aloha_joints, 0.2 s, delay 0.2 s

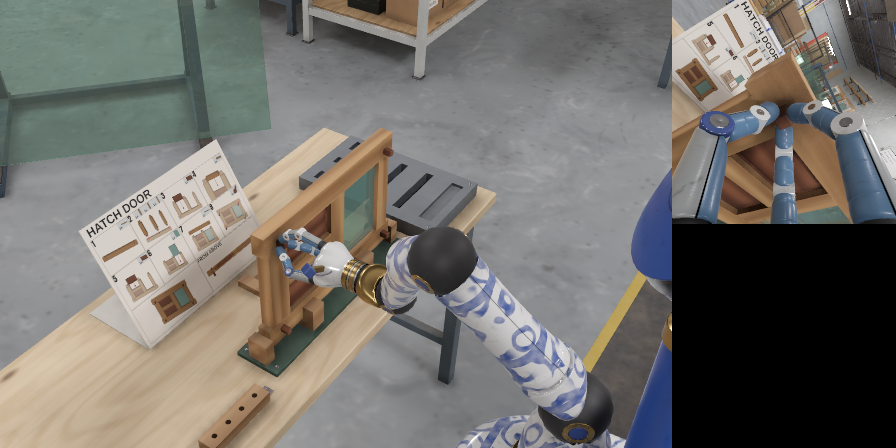R joints -26 37 -43 127 -10 -68 88, 668 -72 264, 100 -3 -4, -1 -87 50, 11, tips 0 -14 147, 11 6 145, -12 7 147. Torso joints 513. Base. Camera -73 875 1286, 43 -65 -63, -84 -55 0
[-0.451, 0.646, -0.746, 2.209, -0.166, -1.179, 1.537, 0.08, 0.000, -0.014, 0.147, 0.011, 0.006, 0.145, -0.012, 0.007, 0.147, 0.513, 0.000, 0.000, 0.000]

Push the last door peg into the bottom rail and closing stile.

[-0.447, 0.653, -0.742, 2.194, -0.164, -1.170, 1.540, 0.00, -0.001, 0.000, 0.140, 0.006, 0.002, 0.142, 0.001, -0.006, 0.138, 0.513, 0.000, 0.000, 0.000]
